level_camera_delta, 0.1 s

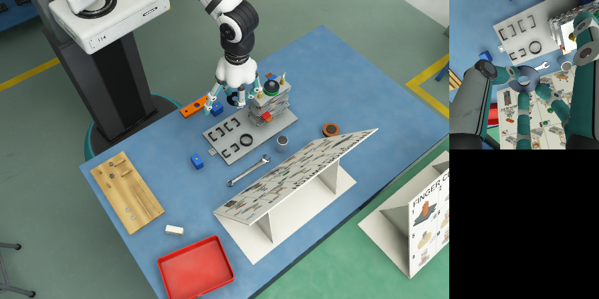R 29 777 604, 0 100 -1, 77 -1 -64, 31, tips 0 -23 146, 92 -30 144, 14 20 145, -14 18 146, -90 -29 146. Base. Camera 1025, 0 87 49, 100 0 0

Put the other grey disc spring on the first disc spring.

R542479535500488500485t500509496i500500500m495493496r505493496l500500500 B500500500
